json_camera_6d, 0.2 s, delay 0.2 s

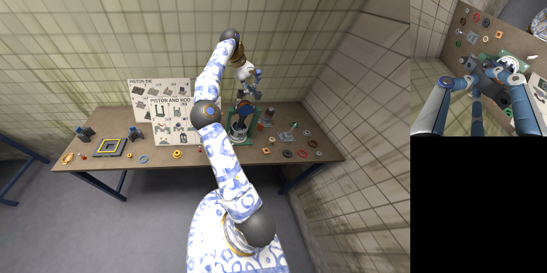R 231 -234 676, 56 50 66, -83 38 41, 20, tips 0 -8 142, 23 9 146, -21 7 146. Base. Camera 752, 0 -63 -78
{"arm": {"position": [0.231, -0.234, 0.676], "rotation": [0.040, 0.777, -0.629, -0.828, 0.378, 0.415], "gripper": 0.020, "thumb": [0.000, -0.008, 0.142], "index": [0.023, 0.009, 0.146], "middle": [-0.021, 0.007, 0.146]}, "base": [0.000, 0.000, 0.000]}

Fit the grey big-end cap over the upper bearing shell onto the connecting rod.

{"arm": {"position": [0.230, -0.230, 0.679], "rotation": [0.033, 0.775, -0.631, -0.829, 0.374, 0.415], "gripper": 0.004, "thumb": [0.000, -0.008, 0.141], "index": [0.001, 0.004, 0.137], "middle": [0.001, 0.002, 0.136]}, "base": [0.000, 0.000, 0.000]}
